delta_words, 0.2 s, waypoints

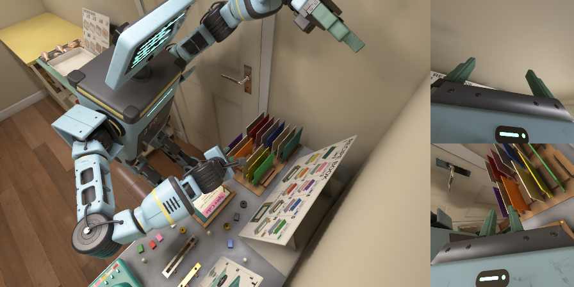R -26 640 474, 28 57 77, 45 64 -63, 26. L 231 224 416, 45 34 -83, -63 -54 -56, 110. Base. Camera 811, -9 77 63, 99 12 0

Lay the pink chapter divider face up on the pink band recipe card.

R right 31 away 38 tipnear 5 ccw 2 tipright 7 close 8 L right 0 B500500500
